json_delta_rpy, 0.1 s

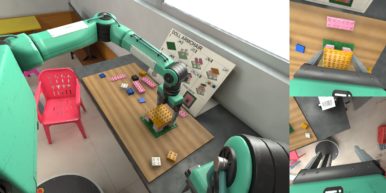R 440 -335 268, 0 0 -100, 0 -100 0, 110. L 621 71 71, 1 0 -100, 18 -98 0, 95. Base. Camera 288 -346 642, 34 64 -69, 92 -39 8

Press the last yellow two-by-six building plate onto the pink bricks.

{"left": {"position": {"x": 0.1, "y": 0.1, "z": -1.6}, "rotation": {"roll": 0.1, "pitch": -0.2, "yaw": 0.0}, "grip": 0.77}}
